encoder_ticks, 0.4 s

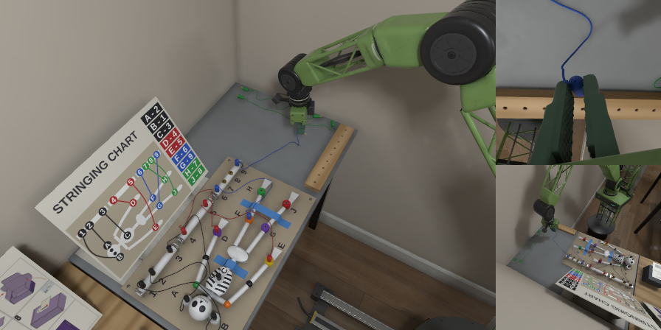R joints -4 46 87 -6 54 -30, 925 44 91, -12 -10 -99, 63 -78 0, 12. Torso joints 548. Base. Camera 400 695 979, 47 -38 -80, -62 -78 0
1998,2574,3039,1975,2665,1702,12,548,0,0,2048

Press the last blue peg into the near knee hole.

1968,2504,3158,2211,2450,1398,0,548,0,0,2048
